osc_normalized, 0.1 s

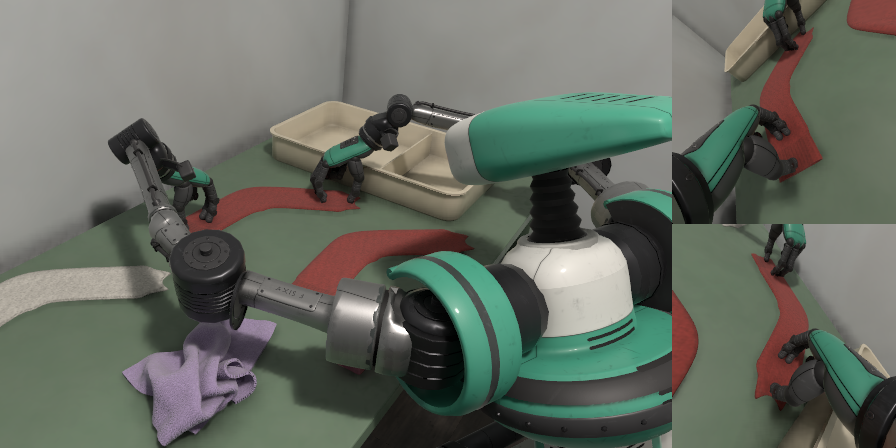R 673 21 16, 0 2 -100, 55 84 2, 41, tips 15 19 124, 23 75 125, 6 75 125, -10 40 66, -22 39 60. L 702 319 16, 1 -1 -100, -40 92 -1, 37, tips 15 -21 125, 24 -73 125, 6 -73 126, -10 -40 66, -21 -39 60. Base. Camera -281 637 644, 72 -46 -52, -51 -86 6

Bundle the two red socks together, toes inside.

[0.005, 0.007, -0.001, 0.000, 0.000, 0.000, 0.22, 0.001, 0.029, -0.001, 0.000, -0.010, 0.000, 0.000, 0.000, 0.000, 0.000, 0.000, 0.000, 0.000, 0.000, 0.000, 0.002, -0.004, 0.001, 0.000, 0.000, 0.000, 0.37, 0.002, -0.029, -0.007, 0.000, 0.014, -0.006, 0.000, 0.014, -0.007, 0.000, 0.000, 0.000, 0.000, 0.000, 0.000, 0.000, 0.000, 0.000]
